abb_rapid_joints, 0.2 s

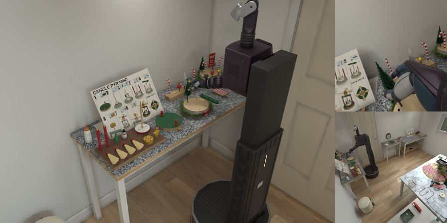R joints 3 32 -39 114 -14 -37 118, 463 -40 947, 43 78 -47, 87 -49 -2, 14, tips 12 20 104, 13 56 105, 5 38 53, -9 36 47, -19 35 43. Torso joints 786. Base. Camera -744 1185 1949, 62 -54 -57, -66 -75 -1
MoveAbsJ [3.0,31.8,-39.2,114.3,-13.9,-36.6,117.7], vmax, fine, tool0;
g_MoveTo 14.0;
Set_thumb [12.3,20.4,104.3];
Set_index [12.7,56.4,105.1];
Set_middle [5.3,37.8,52.7];
Set_ring [-8.9,35.7,47.3];
Set_little [-18.6,34.9,42.5];
Set_torso [785.6];
Set_base [0.0,0.0,0.0];

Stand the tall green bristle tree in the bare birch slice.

MoveAbsJ [2.9,31.0,-39.4,114.1,-14.5,-36.9,117.4], vmax, fine, tool0;
g_MoveTo 0.1;
Set_thumb [12.9,30.5,102.2];
Set_index [14.0,46.9,102.6];
Set_middle [5.3,37.8,53.5];
Set_ring [-9.1,35.9,47.3];
Set_little [-18.3,34.9,42.4];
Set_base [0.0,0.1,0.0];
